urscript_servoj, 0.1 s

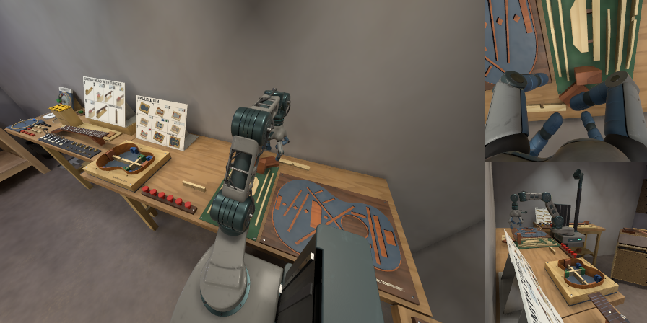R joints 78 15 24 80 10 79 -50, 51 -575 160, -3 4 -100, 60 -80 -5, 92, tips 0 -56 157, 21 0 125, 0 56 158, -21 0 124. Torso joints 576. Base. Head -69 43. Camera -31 85 694, 26 -68 -68, -94 -35 0
servoj([1.3587, 0.2655, 0.4180, 1.3892, 0.1716, 1.3731, -0.8669])
rq_move(109)
set_thumb([0.000, -0.056, 0.157])
set_index([0.021, 0.000, 0.125])
set_middle([0.000, 0.056, 0.158])
set_ring([-0.021, 0.000, 0.124])
set_torso([0.576])
set_base([0.000, 0.000, 0.0000])
set_head([-1.2102, 0.7522])

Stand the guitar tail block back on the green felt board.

servoj([1.4050, 0.1941, 0.5699, 1.1709, 0.2414, 1.4355, -0.9138])
rq_move(110)
set_middle([0.000, 0.056, 0.157])
set_ring([-0.021, 0.000, 0.125])
set_base([0.000, 0.000, 0.0003])
set_head([-1.2086, 0.7519])
